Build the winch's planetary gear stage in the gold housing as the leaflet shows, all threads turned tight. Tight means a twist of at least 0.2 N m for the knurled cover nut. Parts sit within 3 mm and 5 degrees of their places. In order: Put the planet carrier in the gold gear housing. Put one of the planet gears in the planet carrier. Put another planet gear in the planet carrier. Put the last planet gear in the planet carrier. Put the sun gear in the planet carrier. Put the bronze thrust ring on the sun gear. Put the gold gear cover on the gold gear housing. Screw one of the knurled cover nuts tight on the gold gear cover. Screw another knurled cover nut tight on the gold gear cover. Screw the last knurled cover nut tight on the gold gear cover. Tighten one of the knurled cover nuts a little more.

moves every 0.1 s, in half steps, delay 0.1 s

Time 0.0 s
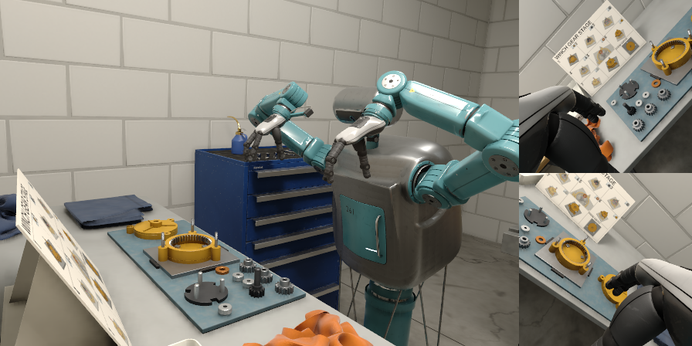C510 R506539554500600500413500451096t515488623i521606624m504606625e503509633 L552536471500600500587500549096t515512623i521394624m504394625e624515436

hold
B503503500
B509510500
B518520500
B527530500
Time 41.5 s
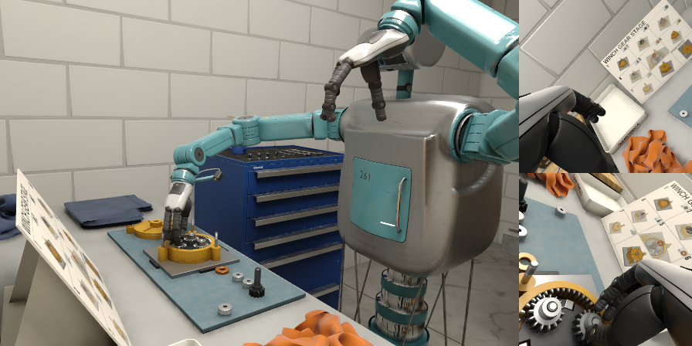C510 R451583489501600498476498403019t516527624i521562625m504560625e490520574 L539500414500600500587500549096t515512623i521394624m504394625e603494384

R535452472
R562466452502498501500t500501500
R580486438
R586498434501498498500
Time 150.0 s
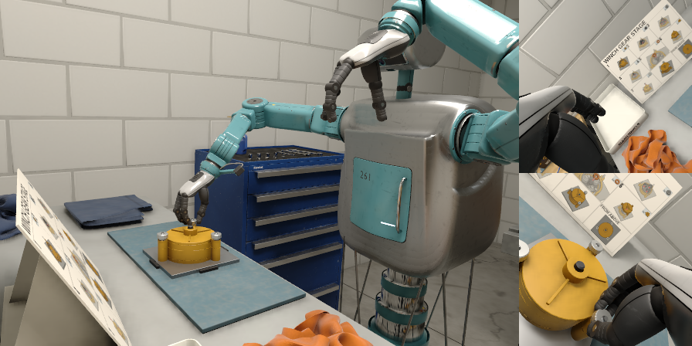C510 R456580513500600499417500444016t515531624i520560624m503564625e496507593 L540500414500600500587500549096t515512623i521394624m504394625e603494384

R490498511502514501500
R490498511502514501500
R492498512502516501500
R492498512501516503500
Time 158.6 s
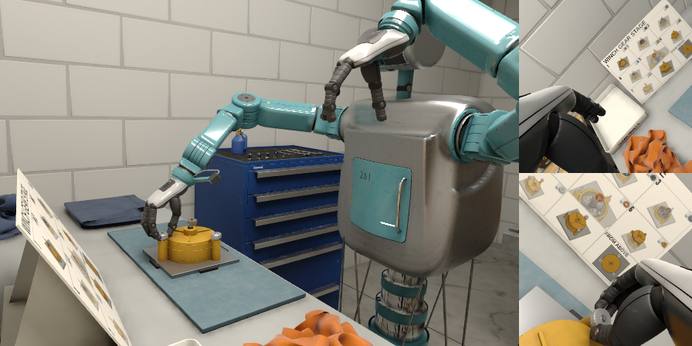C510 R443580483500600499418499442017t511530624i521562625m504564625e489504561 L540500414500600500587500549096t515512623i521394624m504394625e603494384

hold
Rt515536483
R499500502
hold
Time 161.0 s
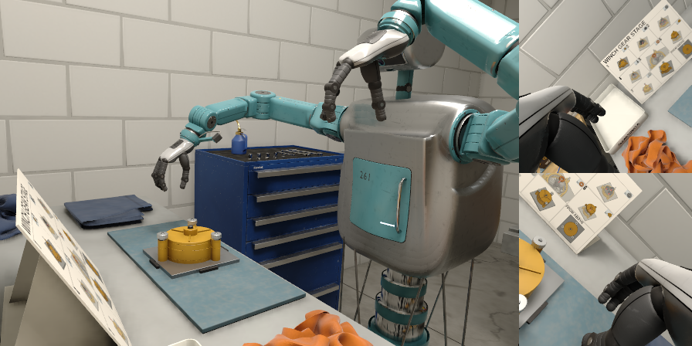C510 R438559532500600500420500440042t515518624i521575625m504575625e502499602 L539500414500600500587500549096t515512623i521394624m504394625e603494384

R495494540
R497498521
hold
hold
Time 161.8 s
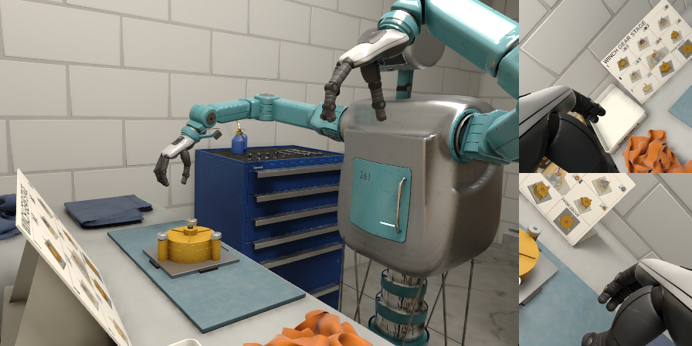C510 R438558540500600500420500440042t515518624i521575625m504575625e506501607 L539500414500600500587500549096t515512623i521394624m504394625e603494384

hold
hold
hold
hold
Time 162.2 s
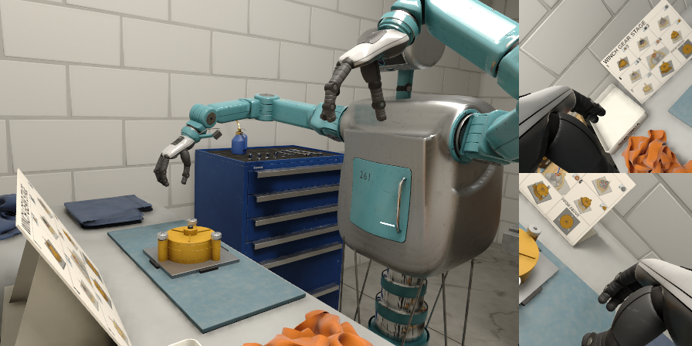C510 R438558540500600500420500440042t515518624i521575625m504575625e506501607 L539500414500600500587500549096t515512623i521394624m504394625e603494384

done
